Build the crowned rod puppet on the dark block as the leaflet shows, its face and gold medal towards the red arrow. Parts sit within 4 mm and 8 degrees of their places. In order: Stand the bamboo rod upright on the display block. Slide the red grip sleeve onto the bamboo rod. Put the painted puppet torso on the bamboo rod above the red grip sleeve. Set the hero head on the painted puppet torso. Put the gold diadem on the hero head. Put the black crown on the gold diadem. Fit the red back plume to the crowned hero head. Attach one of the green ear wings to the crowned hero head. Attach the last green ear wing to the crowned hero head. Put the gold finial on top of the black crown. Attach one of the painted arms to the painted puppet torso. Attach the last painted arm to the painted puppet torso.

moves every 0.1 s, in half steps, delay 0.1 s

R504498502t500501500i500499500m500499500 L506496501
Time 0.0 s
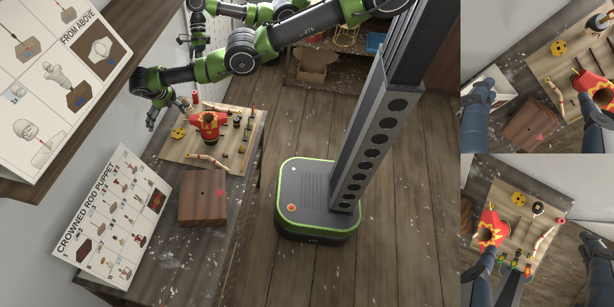C552 R461702520485599496472500596126t500425646i512574647m488574647e551657542 L434715458488599505581506558126t500575645i512426647m488426647e509630439

R512506499t500509500i500491500m500491500 L507488503505500504500
R523518498t500512500i500488500m500488500 L507474508511498510500
R541536493t500511500i500489500m500489500 L510458511519498516500
R555552491t500510499i500490499m500490499 L510442516527498522500
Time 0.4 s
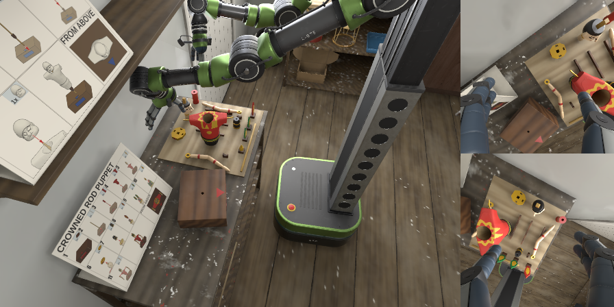C552 R463704520485599496472500596112t500435646i512564647m488564647e553658541 L434713459485598509580507559126t500575645i512426647m488426647e512635439

R565560489t500511500i500489500m500489500 L511434519533498524500
R565562489t500511500i500489500m500489500 L510430520535496525500
R557554492t500512500i500488500m500488500 L509428522535496528500
R543542494t500511500i500489500m500489500 L512430521535498528500
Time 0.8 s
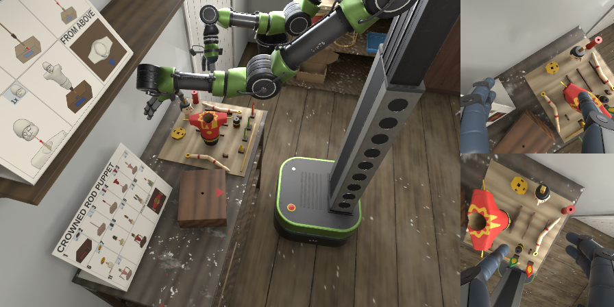C552 R474715518485599496473500596087t500447646i512551647m488551647e563665541 L435701463471592527578507562126t500575645i512426647m488426647e524649436

R529526496t500511500i500489500m500489500 L517436521535498528500
Rt500511500i500488500m500488500 L524438520535498528500
Rt500512500i500488500m500488500 L537442520537496529500
Rt500512500i500488500m500488500 L548446516537496529500
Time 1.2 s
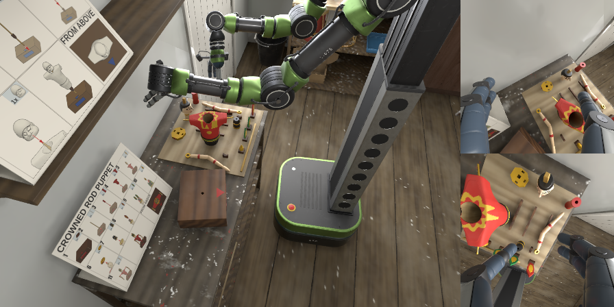C552 R478719518485599496473500596061t500460646i512538647m488538647e569668541 L438690467455578544576507565126t500575645i512426647m488426647e534658433

R504498502t500512500i500488500m500488500 L564454515537496529500
Rt500513500i500488500m500488500 L575458514537498529500
L592464512537498529500
Rt500508498i500494499m500494499 L605470512535498528500
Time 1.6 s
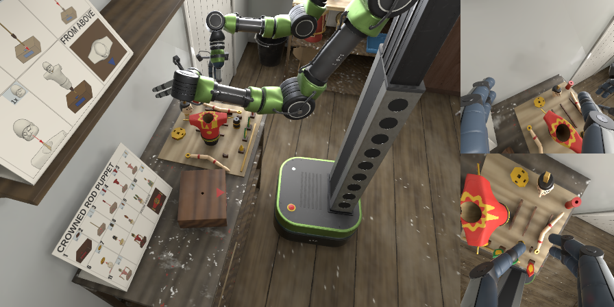C552 R479719518485599496472500596032t500475646i512524647m488524647e569668541 L448681470442557558573506568126t500575645i512426647m488426647e550667431

Rt500504500i500496500m500496500 L612476511535498528500
Rt500506498i500495499m500495499 L615476510538498527500
Rt500512496i500490497m500490497 L615478510538496527500
Rt500502499i500498499m500498499 L612478511536496526500
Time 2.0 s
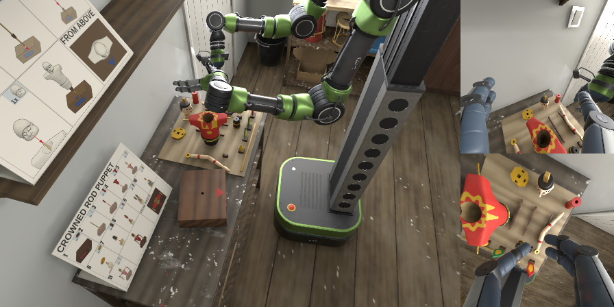C552 R479719518485599496472500596021t500481645i512520647m488520647e569668541 L465677472434536566572503569126t500575645i512426647m488426647e573675432

Rt500505499i500495499m500495499 L597480511531498524500
Rt500494503i500503502m500503502 L576484507524498520500
L549490503515498514500
hold
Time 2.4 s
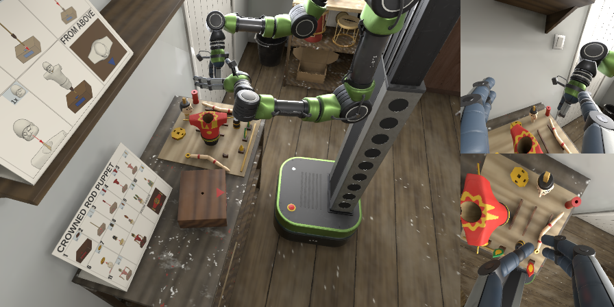C552 R479719518485599496472500596013t500485644i512515646m488515646e568668541 L483673474429512569570500571126t500575645i512426647m488426647e594676434

hold
Ri500501500m500501500
hold
L504498502
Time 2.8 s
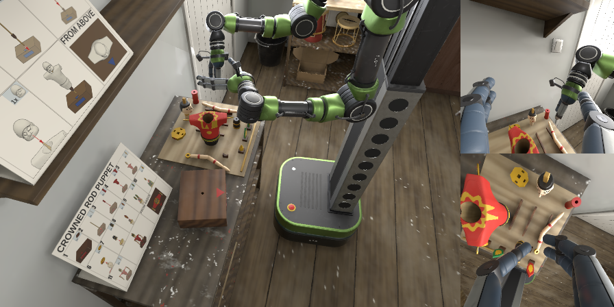C552 R479719518485599496472500596018t500482646i512517647m488517647e568668541 L485672474429509569570500572126t500575645i512426647m488426647e598676435

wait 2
R504498500 L505498503
R504498500 L505498503
hold
L504498500
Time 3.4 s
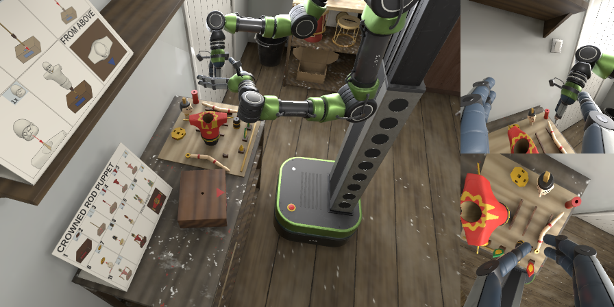C552 R479719518485599496472500596019t500482646i512518647m488518647e569668541 L485672474429509569570500572126t500575645i512426647m488426647e598676435

hold
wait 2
B500505504
B500515511
B500527521
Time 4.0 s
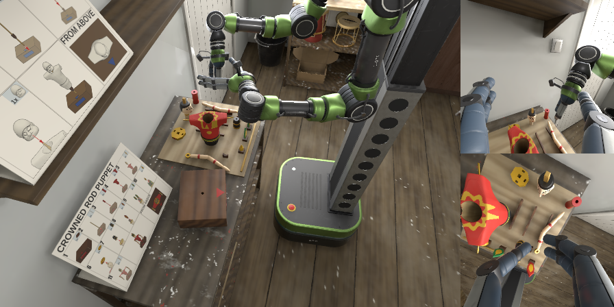C552 R479719517485599496472500596019t500482646i512518647m488518647e568668540 L486672474428509569569500572126t500575645i512426647m488426647e599676434

B500538529
B499547537
B498554542
B498558545
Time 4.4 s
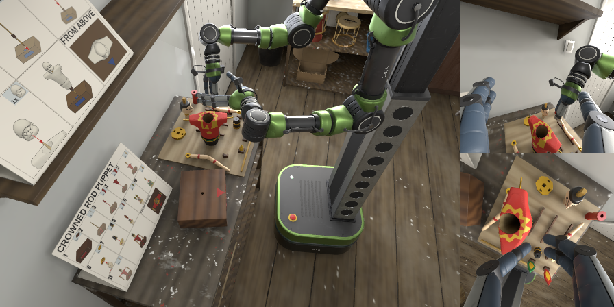C552 R474719490486599494464500593019t500482646i512518647m488518647e562668520 L485672448423509563563500578126t500575645i512426647m488426647e601676418

B498560546
B498558545
B499554542
B499547538
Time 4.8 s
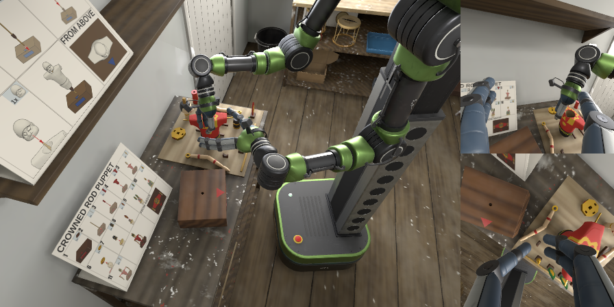C552 R473719444487599493452500588019t500482646i512518647m488518647e555668487 L489672403415509552552500585126t500575645i512426647m488426647e608676391

B499539531
B500528522
B500517513
hold
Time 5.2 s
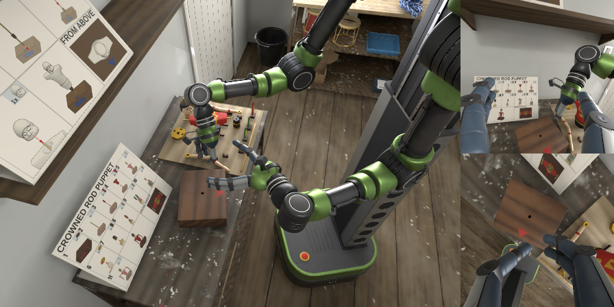C552 R475719414487599492444500583019t500482646i512518647m488518647e553668464 L494672375411509544544500590126t500575645i512426647m488426647e614676373

hold
hold
hold
hold
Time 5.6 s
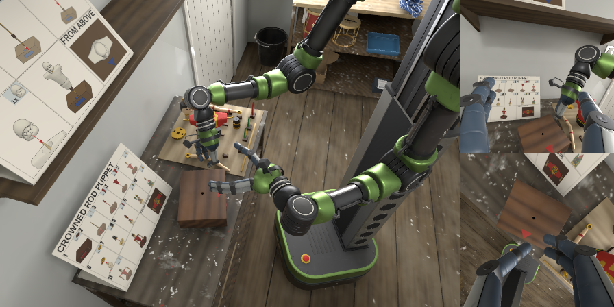C552 R475719411488599491443500582019t500482646i512518647m488518647e553668462 L495672373410509543543500590126t500575645i512426647m488426647e615676371

hold
hold
hold
L502498505
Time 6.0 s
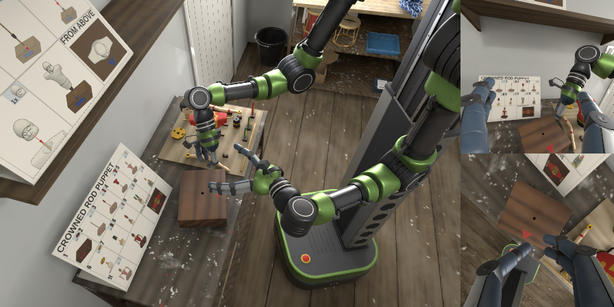C552 R475719410488599491443500582019t500482646i512518647m488518647e553668462 L495672371410509543543500590126t500575645i512426647m488426647e615676371

hold
hold
hold
R515516516501492498500
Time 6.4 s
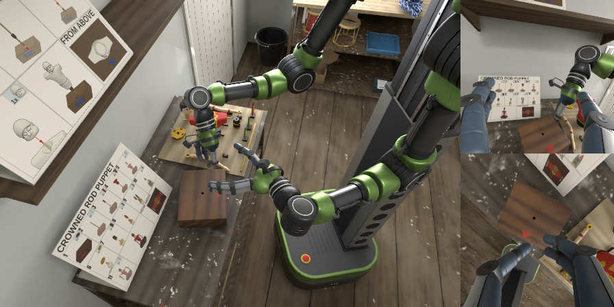C552 R475719411488599491443500582019t500482646i512518647m488518647e553668462 L495672372410509543543500590126t500575645i512426647m488426647e615676371

R529534532503484499500
R546556553505474498500
R555570566506468496500
R561580576507464494500
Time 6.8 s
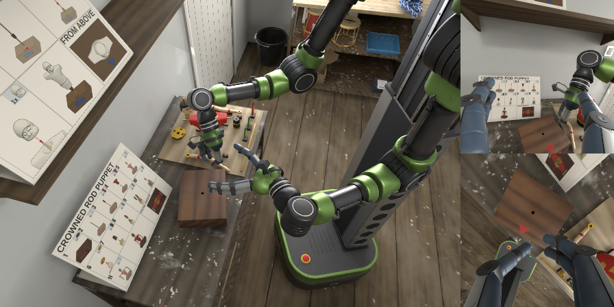C552 R479724415489599492436499577019t500482646i512518647m488518647e555669464 L495672372410509543543500590126t500575645i512426647m488426647e615676371

R563584577507462494500
R565584577507460494500
R565584577507460494500
R565584577507460494500
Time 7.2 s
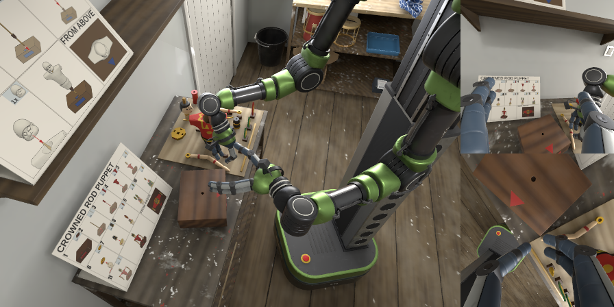C552 R490739429493600494420499560019t500482646i512518647m488518647e562672468 L495672372410509543543500590126t500575645i512426647m488426647e615676371

R563584577509462495500
R564582575509462495500
R560578570509464495500
R549564559506470496500
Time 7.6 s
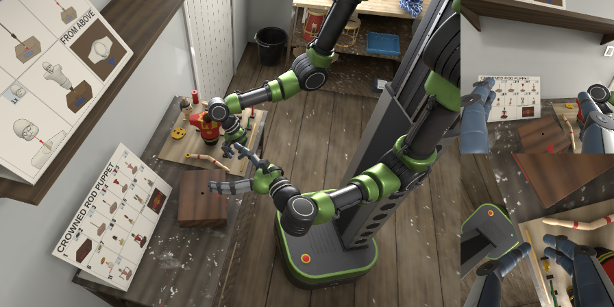C552 R501755443498600497408499539019t500482646i512518647m488518647e567674471 L495672372410509543543500590126t500575645i512426647m488426647e615676371

R537546544505478498500
R524526525503488499500
hold
hold
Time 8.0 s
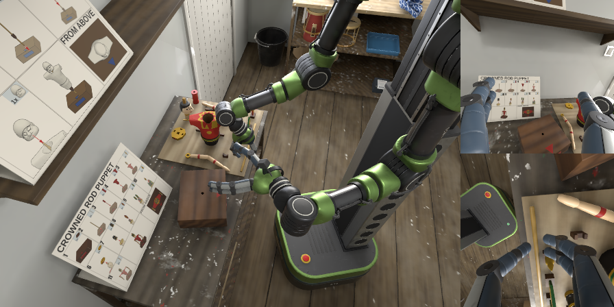C552 R508764451500600500403500525019t500482646i512518647m488518647e569674472 L495672372410509543543500590126t500575645i512426647m488426647e615676371

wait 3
R500498500
hold
R500500500
R500500500
hold
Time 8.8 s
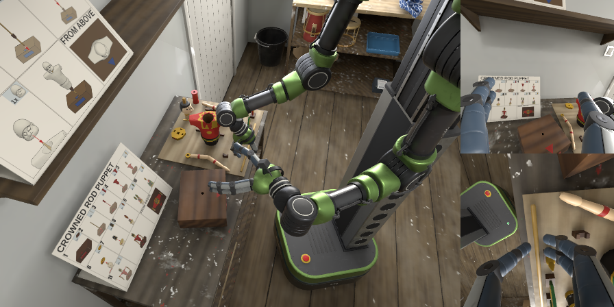C552 R509764452500600500403500524019t500482646i512518647m488518647e569674472 L495672372410509543543500590126t500575645i512426647m488426647e615676371

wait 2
R502500501
R504506502
R504510502
R505512503
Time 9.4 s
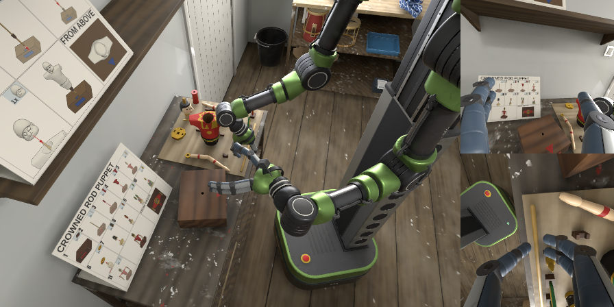C552 R508765452500600500403500524019t500482646i512518647m488518647e569674472 L495672372410509543543500590126t500575645i512426647m488426647e615676371

R504510502
R505512503
R504512502500502500500
R504512502
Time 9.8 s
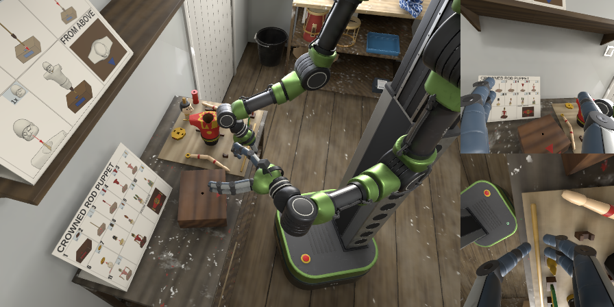C552 R509767452500600500403500524019t500482646i512518647m488518647e568674472 L495672372410509543543500590126t500575645i512426647m488426647e615676371

R502510501
R502510501
R500510500
R502512501
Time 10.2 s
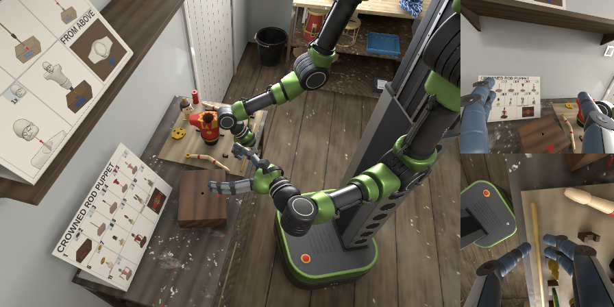C552 R509770452500600500403500525019t500482646i512518647m488518647e567674472 L495672372410509543543500590126t500575645i512426647m488426647e615676371

R502512501
R502510501
R502508501
R502506501
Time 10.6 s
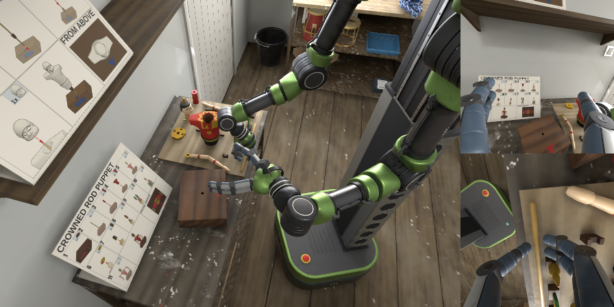C552 R509772452500600500403500525019t500482646i512518647m488518647e566673471 L495672372410509543543500590126t500575645i512426647m488426647e615676371

R502506501
R502508501
R502510501
R503498499
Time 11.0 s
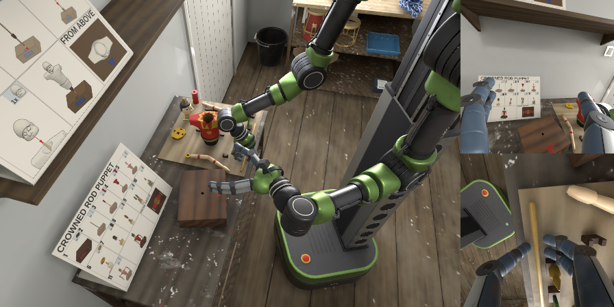C552 R509773452500600500403500525019t500481646i512517646m488517646e565673471 L495672372410509543543500590126t500575645i512426647m488426647e615676371

hold
Ri500502501m500502501
Ri500501501m500501501
hold
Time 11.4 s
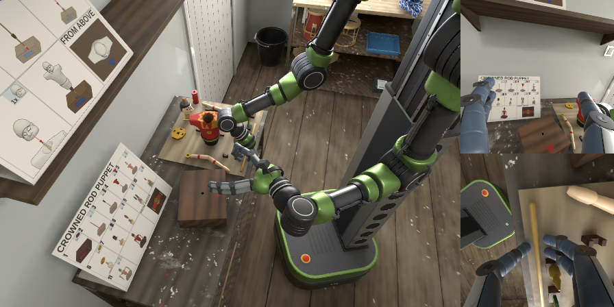C552 R509773452500600500403500525019t500481646i512517646m488517646e565673471 L495672372410509543543500590126t500575645i512426647m488426647e615676371

hold
Ri500501500
Rt500505500i500495500m500495500
R502500501i500494500m500494500
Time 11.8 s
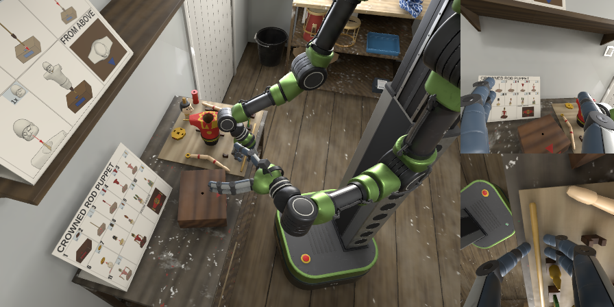C552 R509772452500600500403500525020t500481646i512518647m488518647e565673471 L495672372410509543543500590126t500575645i512426647m488426647e615676371

Rt500503500
Rt500499500i500494500m500494500
Ri500494500m500494500
Ri500494500m500494500
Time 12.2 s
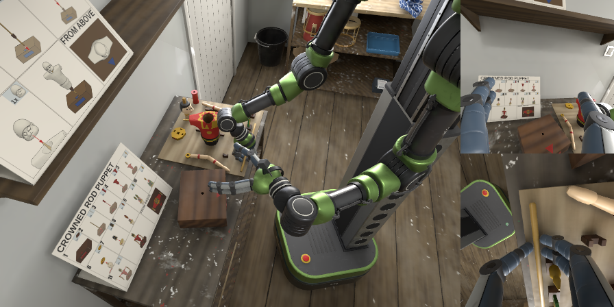C552 R509772452500600500403500525010t500485646i512512647m488512647e565673471 L495672372410509543543500590126t500575645i512426647m488426647e615676371

Ri500494500m500494500
Rt500504499i500498499m500498499
Rt500508498i500496498m500496498
hold
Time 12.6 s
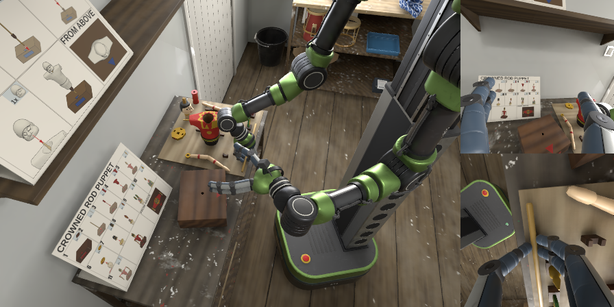C552 R509772452500600500403500525006t500483646i512507647m488507647e565673471 L495672372410509543543500590126t500575645i512426647m488426647e615676371

R501500498i500496498m500496498
R498500486
R492500470
R490500455
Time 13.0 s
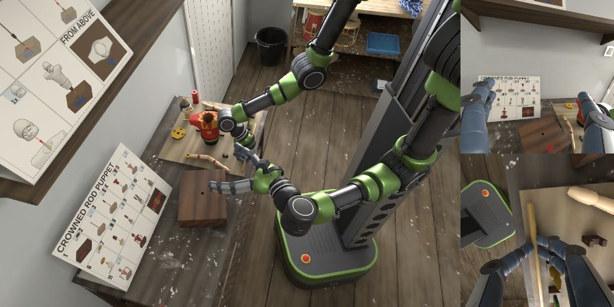C552 R509772451500600500403500525003t500486645i512507647m488507646e565673471 L495672372410509543543500590126t500575645i512426647m488426647e615676371

R486500449
R487500447
R487500447500500500500
R489500453
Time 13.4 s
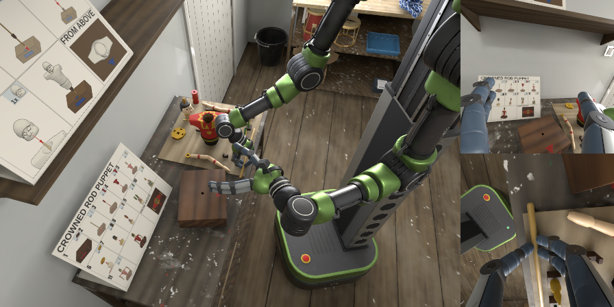C552 R507772443500600500403500525003t500486645i512507646m488507646e561672468 L495672372410509543543500590126t500575645i512426647m488426647e615676371

R491500458t500504499i500497499m500497499
R495500473t500501500i500499500m500499500
Rt500499500i500501500m500501500
Rt500498500i500502500m500502500
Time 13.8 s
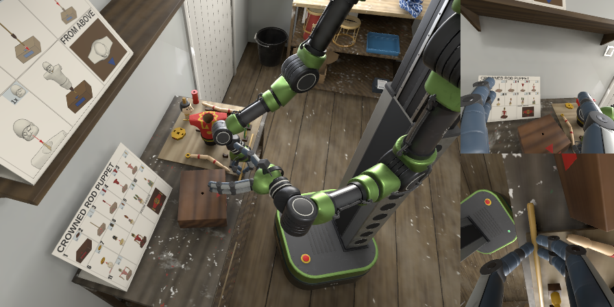C552 R505772436500600501403500525004t500486646i512507647m488507647e556670464 L495672372410509543543500590126t500575645i512426647m488426647e615676371

Rt500496500i500504500m500504500
Rt500495500i500505500m500505500
Rt500493500i500511500m500509500
Rt500493500
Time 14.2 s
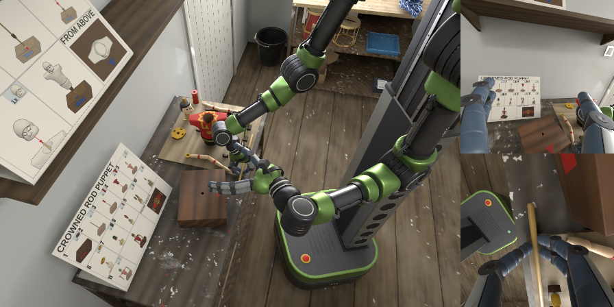C552 R505773435500600500403500525010t500483645i512510647m488510647e556670464 L495672372410509543543500590126t500575645i512426647m488426647e615676371

Rt500499500i500509500m500507500
Rt500502500i500506500m500505500
R501498498i500504500m500504500
R499496488502500505500t500502500m500501500
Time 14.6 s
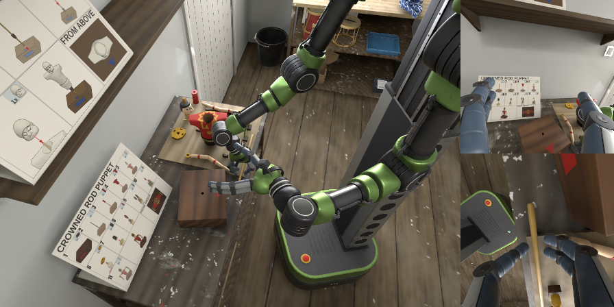C552 R505773435500600500403500525022t500479645i512519646m488518646e556670464 L495672372410509543543500590126t500575645i512426647m488426647e615676371

R496494476503500512500i500500501
R496494463504500520500i500497500m500499500
R495494455505500522500m500499500
R493496455505500522500i500497500
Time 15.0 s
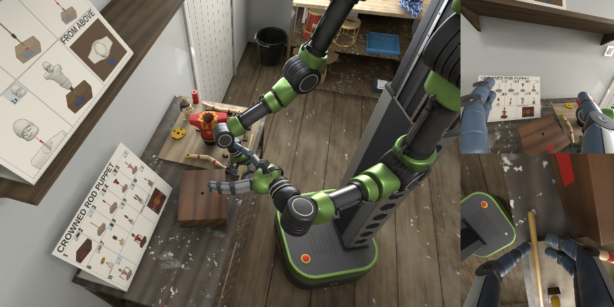C552 R504772431494600502403494525022t500481645i512521647m488519646e559670463 L495672372410509543543500590126t500575645i512426647m488426647e615676371

R494498462504500520500
R497498474503500512500
R499498488
hold
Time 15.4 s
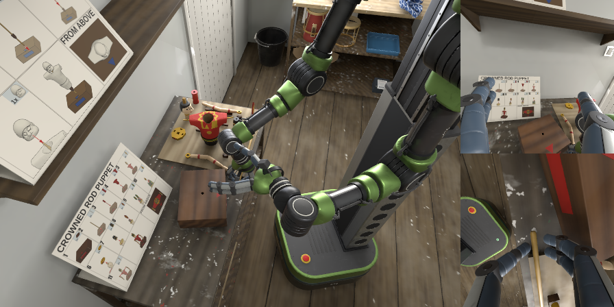C552 R503772424482598505405482525020t500481645i512518647m488518646e562671462 L495672372410509543543500590126t500575645i512426647m488426647e615676371

hold
hold
R504508502499498502500
R505514503t500504500i500496500m500497500
R505514503t500505500i500495500m500496500
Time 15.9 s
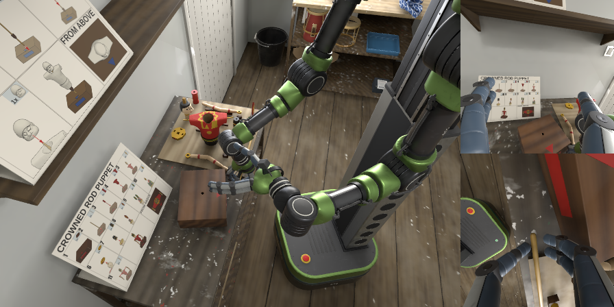C552 R502772424482598505405481525020t500481645i512518647m488518646e562671461 L495672372410509543543500590126t500575645i512426647m488426647e615676371

R504506502500498500500i500495500m500496500
Rt500505500i500495500m500496500
Rt500505500i500495500m500496500
Rt500505500i500495500m500496500
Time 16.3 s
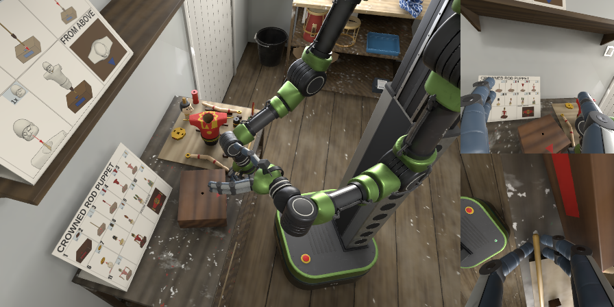C552 R503774424481598505405481524012t500485645i512513647m488515646e562671461 L495672372410509543543500590126t500575645i512426647m488426647e615676371

Rt500499500i500499500m500496501
Rt500504498i500496498m500498499
Rt500511495i500491496m500493497
Rt500519491i500486494m500489494
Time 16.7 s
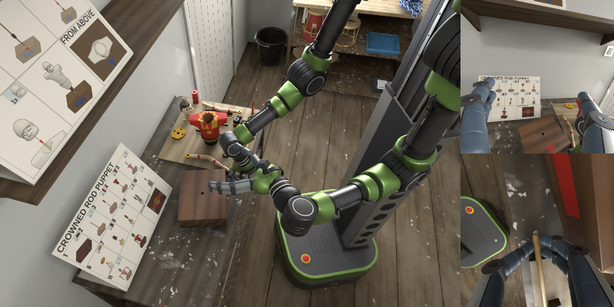C552 R503774424481598505405481523007t500487646i512511647m488512647e562671461 L495672372410509543543500590126t500575645i512426647m488426647e615676371

R502496501t500520490i500485493m500487494
R502486501t500518491
R502476501
R500468500m500486494
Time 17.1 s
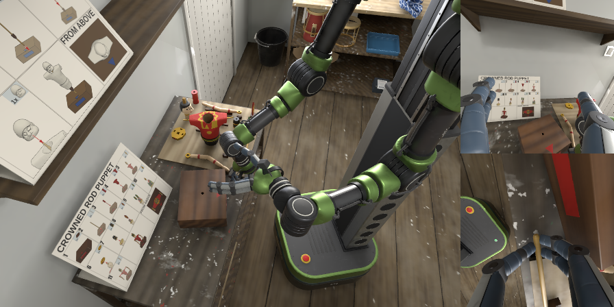C552 R503773424482598505405481523004t500490645i512510647m488511646e562671461 L495672372410509543543500590126t500575645i512426647m488426647e615676371

R502468501
R502478501
hold
hold
